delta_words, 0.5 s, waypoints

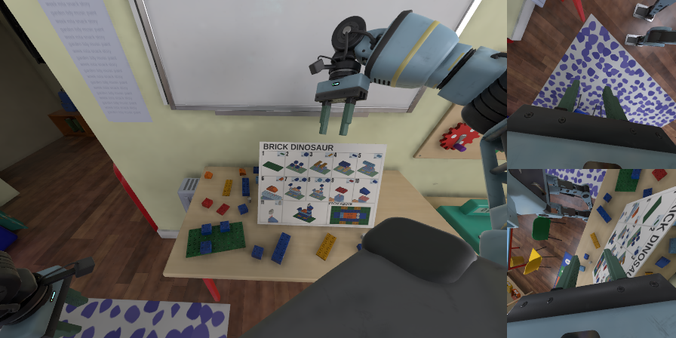R 207 209 401, -10 87 -49, -56 36 75, 46. L -390 486 74, 1 100 0, 42 -1 -91, 43. Base. Camera 565, 0 65 76, 100 0 0

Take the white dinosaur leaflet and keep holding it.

R right 40 down 36 away 63 tipnear 10 cw 32 tipleft 6 L right 0 B500500500
